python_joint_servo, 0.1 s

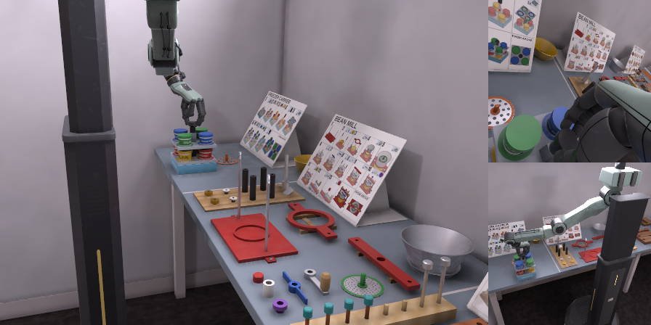R joints -81 54 32 -29 -110 128, 285 596 197, 1 0 -100, 63 -78 0, 30, tips 20 30 149, 31 79 150, 8 79 150, -14 51 67. Torso joints 786. Base. Camera -120 -1259 600, 31 91 -29, 95 -32 2
arm.servo_j([-1.409, 0.935, 0.560, -0.504, -1.914, 2.231])
arm.gripper.move(0.030)
arm.move_thumb(0.020, 0.030, 0.149)
arm.move_index(0.031, 0.079, 0.150)
arm.move_middle(0.008, 0.079, 0.150)
arm.move_ring(-0.014, 0.051, 0.067)
torso.move(0.786)
base.move(0.000, 0.000, 0.000)

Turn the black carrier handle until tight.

arm.servo_j([-1.409, 0.909, 0.615, -0.519, -1.919, 2.173])
arm.move_thumb(0.020, 0.030, 0.148)
arm.move_index(0.031, 0.080, 0.150)
arm.move_middle(0.008, 0.080, 0.150)
